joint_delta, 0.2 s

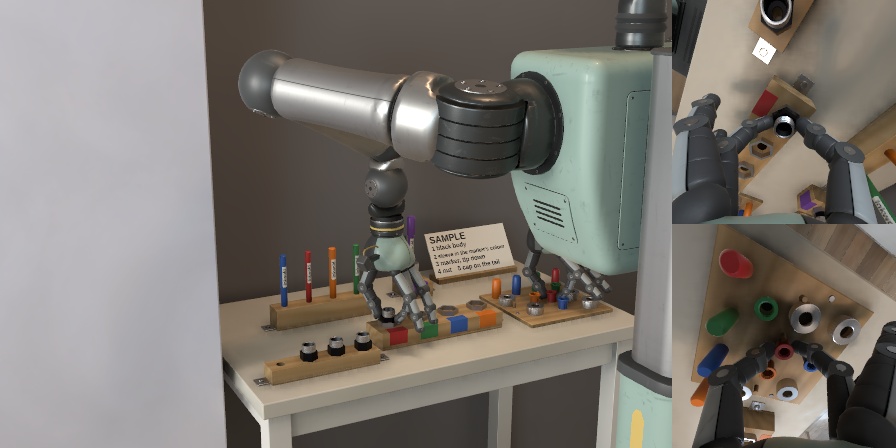R joints 99 34 -126 101 -63 5 -55, 495 -222 28, -7 -5 -100, -86 -50 9, 17, tips 0 -18 145, 23 103 129, 0 16 146, -23 103 129. L joints 99 31 -119 108 -64 1 15, 478 150 55, -2 -1 -100, 87 50 -2, 25, tips 0 23 145, 23 -78 145, 0 -20 147, -23 -78 145. Torso joints 698. Base. Camera -890 857 647, 88 -39 -27, -41 -91 -2

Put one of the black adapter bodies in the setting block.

R505501503503495504502483t500504500i500500500m500496500r500500500 L503500502501497504501512t500508500i500489494m500494500r500489494 B500500500
